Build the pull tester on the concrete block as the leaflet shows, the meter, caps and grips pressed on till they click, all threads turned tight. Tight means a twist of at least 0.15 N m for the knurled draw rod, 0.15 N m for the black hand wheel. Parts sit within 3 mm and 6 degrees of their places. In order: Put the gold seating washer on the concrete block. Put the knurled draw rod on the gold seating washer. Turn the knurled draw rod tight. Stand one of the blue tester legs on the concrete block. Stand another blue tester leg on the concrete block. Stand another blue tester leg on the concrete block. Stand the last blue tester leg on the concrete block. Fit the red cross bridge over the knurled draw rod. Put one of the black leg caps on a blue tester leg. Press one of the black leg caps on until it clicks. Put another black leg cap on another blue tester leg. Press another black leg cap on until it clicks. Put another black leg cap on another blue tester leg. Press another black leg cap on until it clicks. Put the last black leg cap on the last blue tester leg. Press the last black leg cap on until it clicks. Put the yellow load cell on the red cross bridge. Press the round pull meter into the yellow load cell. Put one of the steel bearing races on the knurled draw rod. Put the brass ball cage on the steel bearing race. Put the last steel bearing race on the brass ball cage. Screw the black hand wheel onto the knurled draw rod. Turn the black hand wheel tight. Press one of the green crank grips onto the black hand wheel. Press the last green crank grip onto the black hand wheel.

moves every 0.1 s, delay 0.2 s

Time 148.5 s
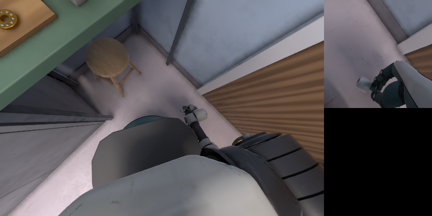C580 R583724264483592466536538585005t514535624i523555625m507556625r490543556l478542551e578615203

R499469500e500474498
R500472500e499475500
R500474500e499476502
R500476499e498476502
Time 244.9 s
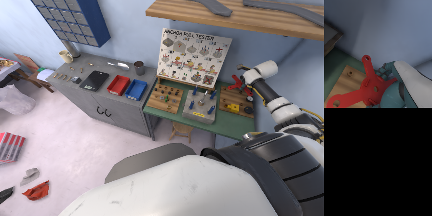C559 R633640382505600498549499587068t515505624i524588625m506587625r490543556l478542551e612587280

R445467483
R440474481498499499500
R437480479499494501500
R437487478500491502500
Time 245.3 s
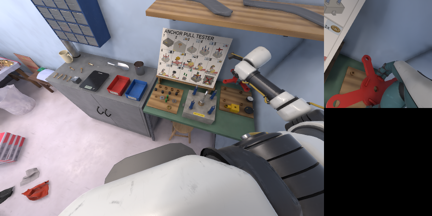C559 R617625376510599494561499579068t515505624i524588625m506587625r490543556l478542551e614582279

R439492478501488503500
R441498478501486505500
R443501477501485505500
R446506477502485506500
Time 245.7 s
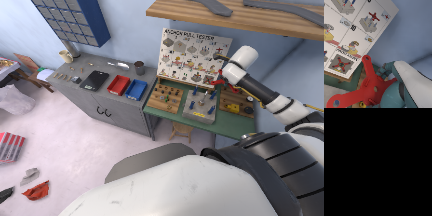C559 R593620368509599496553499585068t516505624i524588625m506587625r490543556l478542551e615583278

R455510480502487506500
R469513485501491505500
R482511492
R491507497500498502500
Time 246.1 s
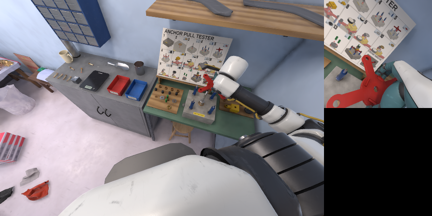C559 R574622359503600500535499594068t516505624i524588625m506587625r490543556l478542551e614588274

hold
hold
hold
hold
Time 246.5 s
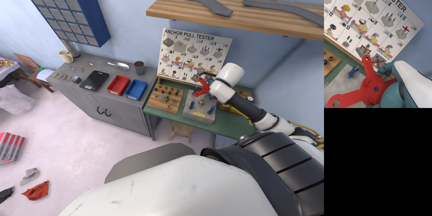C559 R570625357500600500531500595068t515505624i524588625m506587625r490543556l478542551e611594271

hold
R496500501500499499500
R494503502501498499500
R494506502501498500500
R496507501
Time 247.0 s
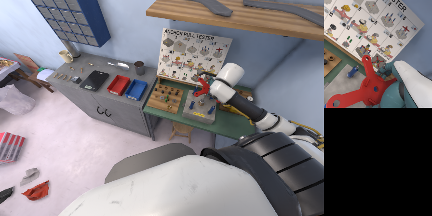C559 R569625357500600500531500595068t515505624i524588625m506587625r490543556l478542551e610595271

R498510500i498484500m501485498
R498512500
R498513500
R498512500
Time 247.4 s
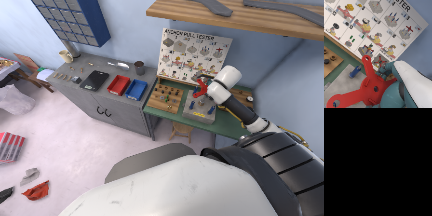C559 R568629357500600501529499596068t515505624i524588625m506587625r490543556l478542551e605603269

R498510500
R498506500
hold
R498499500
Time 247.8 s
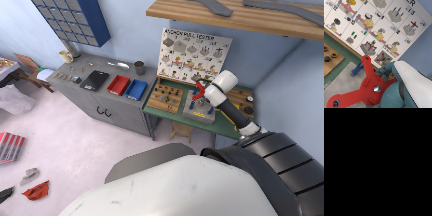C559 R568634357500600501529499596068t515505624i524588626m506588625r490543556l478542551e601609266

hold
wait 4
R498499501
R498499502
hold
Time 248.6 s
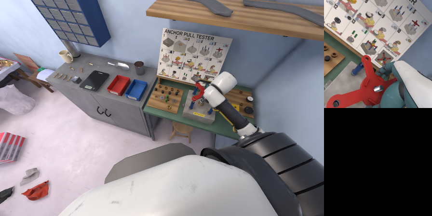C559 R568635357500600501529499596068t515505624i524588626m506588625r490543556l478542551e600610266

hold
R498498501
R499499500501500500500
R499502500
R499505500
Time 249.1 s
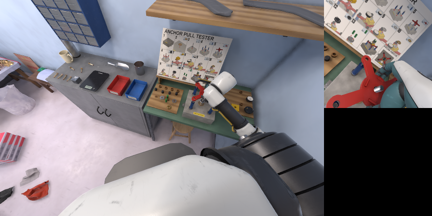C559 R568636358500600501529499596068t515505624i524587626m506587625r490543556l478542551e599611266

R498508500
R498509500
R498510500
R498509500
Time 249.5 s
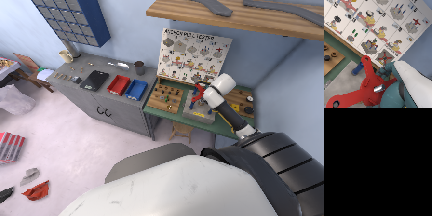C559 R568638358500600502529498596068t515505624i524587626m506587625r490543556l478542551e598611264

R498507500
R499504500
R499502501
hold
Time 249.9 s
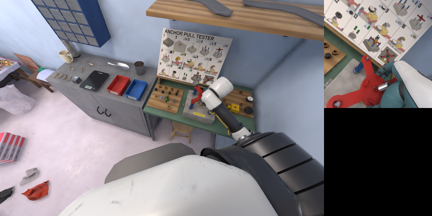C559 R568642357500600502529499596068t515505624i524587626m506587625r490543556l478542551e595614263

hold
hold
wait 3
Rt501524498i499489499m500489498
Rt500508500i500496500m500496500
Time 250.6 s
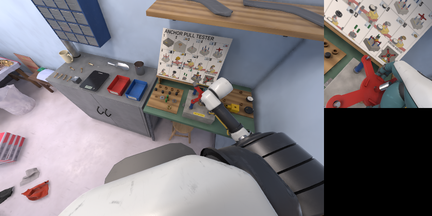C559 R569643358500600501529499596068t515504624i524587626m506587625r490543556l478542551e595615262

Rt500499500i500501500m500501500
Rt500497500i500503500m500503500
Rt500496500i500505500m500505500
Rt500492500i500510500m500510500r500498504l501498502
Rt500495500i500506500m500507500l500499503
Rt500498500r500498507l501498506
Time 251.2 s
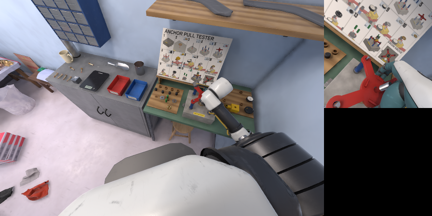C559 R569643358500600502529498596077t515500624i524592626m506591625r490543556l478542551e595615262

Rr500500504l500499504
Rr500500502
R498497500r500500502l500500502
R498488500
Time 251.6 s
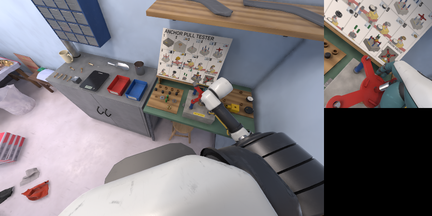C559 R569643358500600502529498596086t515496624i524596626m506597625r490541562l478539557e595615262

R497478502500498499500r500500502
R490474513500494499500r500500502l501500501
R480476525500489500500
R467483534500486502500r500499501l501500501
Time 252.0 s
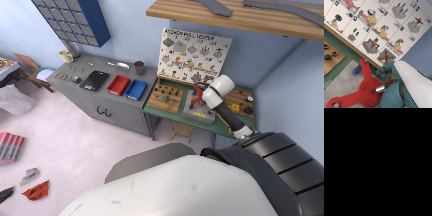C559 R568638358501600502528498596086t515496624i524596626m506597625r490541564l478539558e597613264

R457490536500483502500r500499501
R449499535500483502500
R446507531500483502500
R445515527500484502500
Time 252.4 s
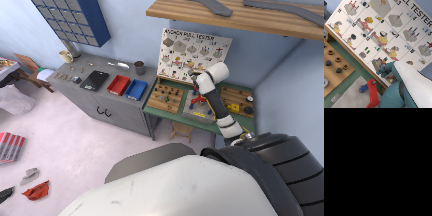C559 R555632371498600501508499600086t515496624i524596626m506597625r490540566l479539559e581620276

R447521524500484501500
R448527522500485500500
R449530521500485500500
R450534520501486499500
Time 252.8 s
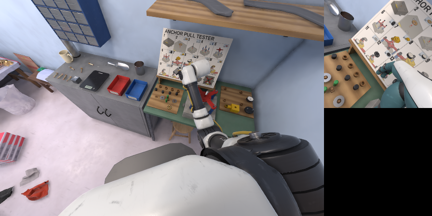C559 R535639381496600499487500599086t515496624i524596626m506597625r490540566l479539559e555625286

R451536519501486499500
R454540518501486498500
R458539516501487498500
R468537512502490498500
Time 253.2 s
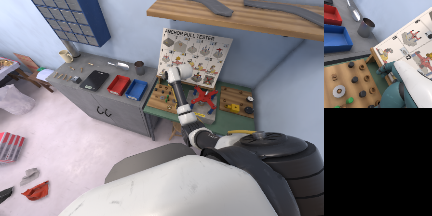C559 R515653389497600499468500595086t515496624i524596626m506597625r490540566l479539559e537623290

R480530507502493498500
R492518503
hold
hold
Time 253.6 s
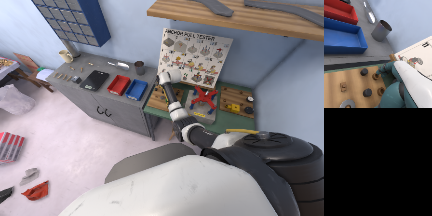C559 R504667394500600499455501589086t515496624i524596626m506597625r490540566l479539559e529619294

hold
R500499499
Rt500513501i500490500m500488500
hold
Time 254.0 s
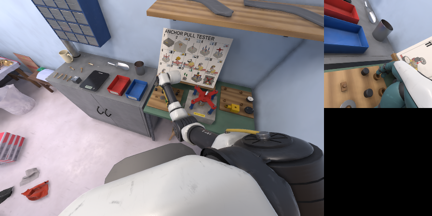C559 R504668394500600500455500589086t515496624i524596626m506597625r490540566l479539559e528619295

Rt500512500i500490500m500488500
Rt500508500i500491500m500488500
Rt500508500i500490500m500488500
Rt500509500i500490500m500488500
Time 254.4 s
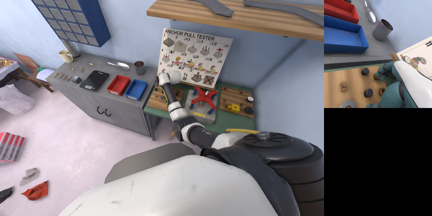C559 R504668394500600500455500589061t515509625i524585626m506584626r490540566l479539559e528619295

Rt500509500m500494500
Rt500508500i500493500m500496500
Rt500504500
Rt500502499i500496499m500498499
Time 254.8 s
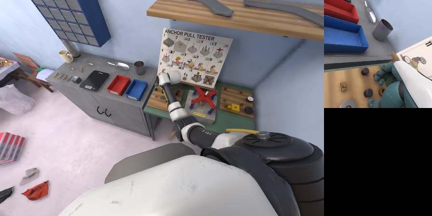C559 R504668394500600500455500589039t515519625i524574626m506571626r490540566l479539559e528619295

R499502498t500501500i500499500m500500499
R500510496t500501500
R500515495m500501500
R501515497
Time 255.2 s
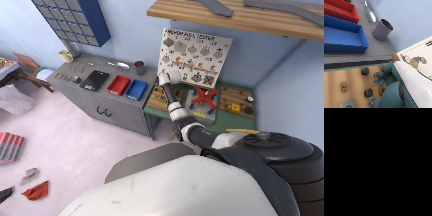C559 R504669394500600500455500589032t515523625i524570626m506570625r490540566l479539559e528619295

R500510498
R500505499
R499500499
hold
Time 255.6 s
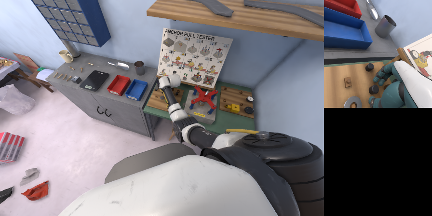C559 R505675393500600500455500589032t515523625i524570626m506570625r490540566l479539559e528620294

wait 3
R500498498
hold
hold
R500498499
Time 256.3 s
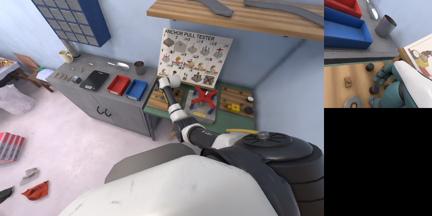C559 R505675393500600500455500589032t515523625i524570626m506570625r490540566l479539559e528620294

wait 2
R499498499t500506500i500493500m500496501
R498498498
Rt500506499i500493499m500496500
Rt500506500i500493500m500494500
R499498499i500494500m500494500
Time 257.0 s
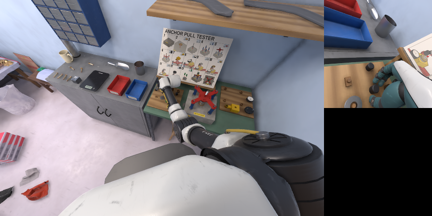C559 R505675393500600500455500589024t515527625i524565626m506568626r490540566l479539559e528620294

Ri500494500m500495500
Rt500499499i500499499m500494499
R500497499t500499499m500494500
R500490499
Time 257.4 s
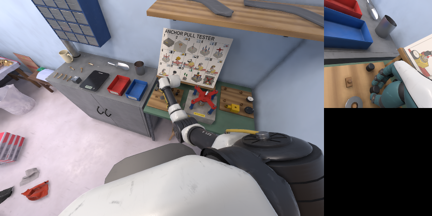C559 R504675393500600500455500589015t515531625i524560626m506561626r490540566l479539559e528620294

R501479499t501507499i499496499m500500499r500500499
R508464497500503500500t501510498i499495499m500500498r500500497l500500498
R516453495500507500500t501508499m500501499
R528449492500512501500t500505499i499496499m500499499r500500497l500500497
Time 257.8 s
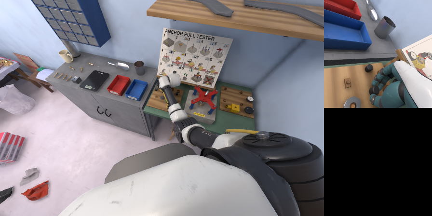C559 R504671393500600500455500589014t515529624i524559625m506558626r490540566l479539559e528620294

R535452489499515501500m500498499r500500497
R542458487499518501500t501506499r500501498l500500498
R544463486499519501500i499495499r500501498l500501498
R546469484500519501500r500501498
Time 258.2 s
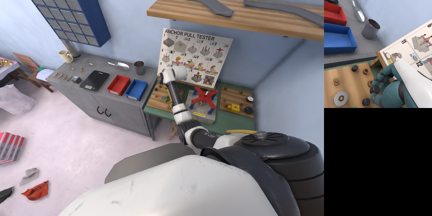C559 R514654391499600500468500595013t514531624i524559626m506559625r490540562l479540556e534622291

R547471482500519501500l500501498
R548474481500520501500r499501498
R549476481499520501500
R550479480499520501500
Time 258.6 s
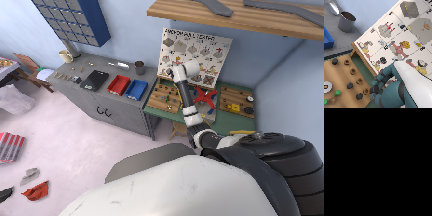C559 R532641385497600501493499600013t514531625i524559626m506559625r490541560l478541554e545625288

R551482480500519500500
R552485480500520500500
R551487480500520500500t501505499i499496499r500500501l501500501
R552490480499520499500
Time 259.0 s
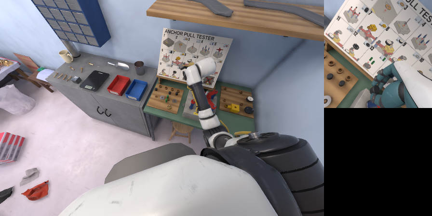C559 R551633378496600501520500598013t514531625i524559626m506559625r490542559l478541553e563624285

R552494481499519499500m500499500
R552498483499519498500r500500501l500499501
R548501486499517498500
R535506491498513498500
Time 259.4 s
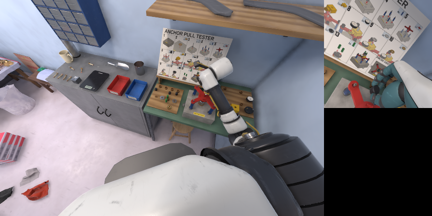C559 R572630371497600502545500589013t514531625i524559626m506559625r490541560l479541554e588615279

R521509495499508499500
R508507498499504499500
hold
hold
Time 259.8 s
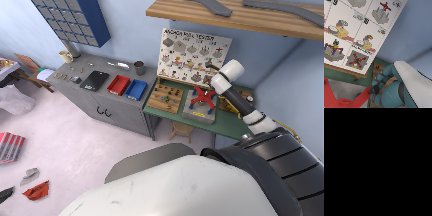C559 R587632367499600500561500579013t514531625i524559626m506560625r490541560l478540555e603603274

hold
R499499500
R499500501
hold
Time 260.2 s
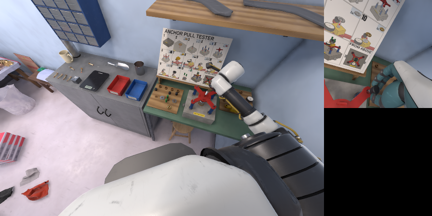C559 R588633366500600500562500579013t514531625i524559626m506560625r490541560l478540555e604603274

hold
hold
R497500500502500502500
R496501500503500503500
R497504500
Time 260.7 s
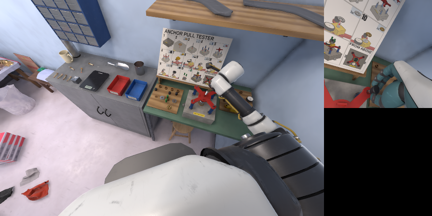C559 R588633367500600500562500579013t514531625i524559626m506560625r490541560l478540555e603603274

R498506500
R499507500
R499506500
R499505500
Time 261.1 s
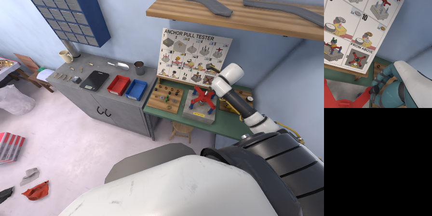C559 R587635367497600502562500579013t514531625i524559626m506560625r490541560l478540555e604603273

R498504500
R498502500
hold
hold
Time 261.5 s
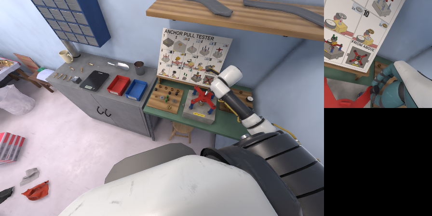C559 R587638367497600502562500579013t514531625i524559626m506560625r490541560l478540555e603605272

hold
Rt501503499i500498499
Rt500499500i500499500m500499500
Rt500498500i500502500m500502500
Rt500496500i499504500m500505500
Rt501492500i500512500m500510500r500500501l500500501
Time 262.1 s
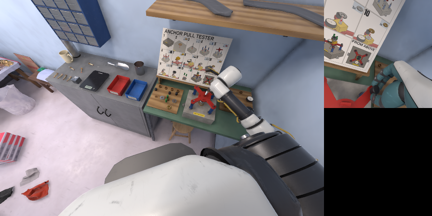C559 R587638367497600502562500579014t514530625i524559626m506559625r490541560l478540555e602605272

Rt501494500i500510500r500500502l501499502
Rt501498500i500506499m500505500l501499503
Rm500501500r500500502
Ri500499500r500500502l500500502
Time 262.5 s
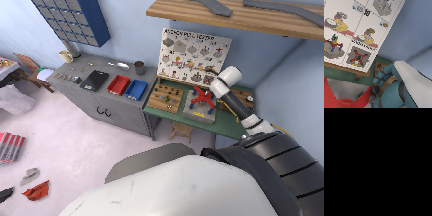C559 R587638367497600502562500579030t515524625i524569626m506568625r490541561l478540556e602605272

Ri500499500r500500502
R499496500r500500502l500500501
R499491500
R498487499r500499501
R498486496r500499501
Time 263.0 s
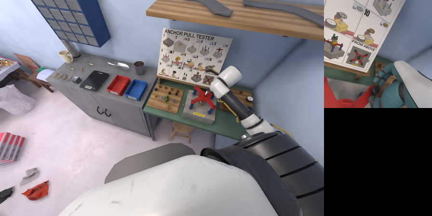C559 R587638367497600502562500579030t515524625i523569625m506569625r490541565l478539559e602605272

R496489491499500499500
R495494484498500498500
R494501484498500498500
R496507490
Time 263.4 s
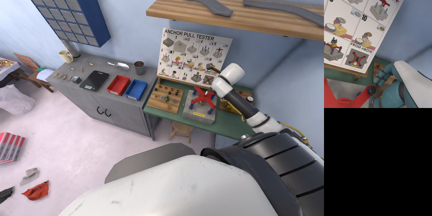C559 R587634365498600502562500579029t515524625i523569625m506569625r490540566l478539559e607600272

R498510497
R499510500
R499513499
R500516499i501502501
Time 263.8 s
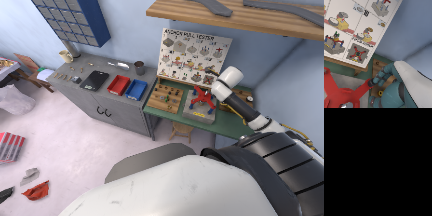C559 R586635362500600502562499579029t515524625i523568625m506569625r490540566l478539559e607600270

R500517498
R500517498i501503502
Ri501504502
hold
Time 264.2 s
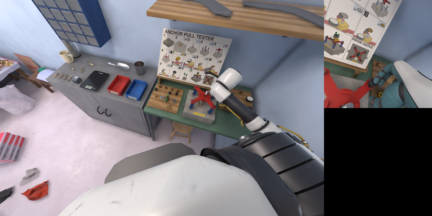C558 R586636363501600504561496579028t515524625i523567624m506569625r490540566l478539559e607602270

Ri502505503
R499514498t500499500i502507503m500501500
R499503497i502508503
R498493499i502509503
R490489508496497501500i502508502
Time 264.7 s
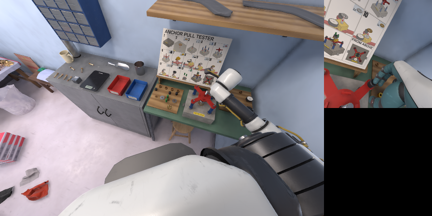C558 R586636363501600505561496579028t515524625i523566624m506569625r490540566l478539559e606602270

R479487520498494500500
R464489528498488499500i499497499
R453491532499484498500
R448496530499480498500i498496499
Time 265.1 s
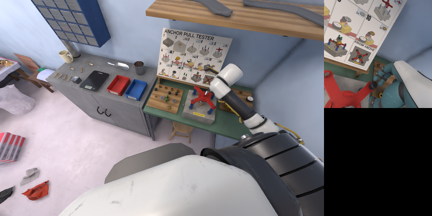C559 R583633364500600501559500581034t515524625i525575627m506570625r490540566l478539559e601606273

R448502527499477498500i499498499
R450509521499476497500
R451514517500475497500
R452518513500475497500
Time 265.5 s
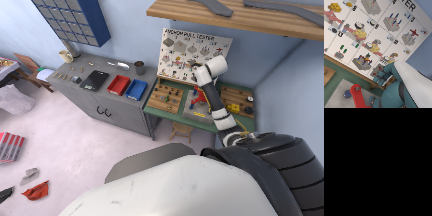C559 R565631376502600499537501593032t515524625i524571626m506570625r490540566l478539559e573621285

R453521511501475497500
R454525510501476496500
R454528510501477496500
R455531511501478495500
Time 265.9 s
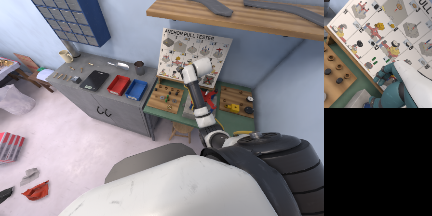C559 R547638382506600499505500600032t515524625i523570625m506570625r490540566l478539559e554624287

R455534511501478496500
R457537512502479496500
R461539511502481496500
R471536508502487497500
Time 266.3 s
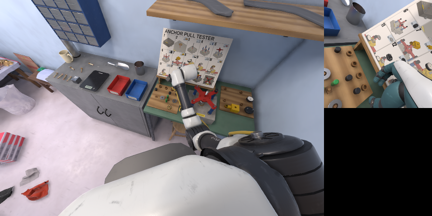C559 R530651387512599503474500597032t515524625i523570625m506570625r490540566l478539559e541625287

R483531505501492498500
R493519502
R498507500501499500500
hold
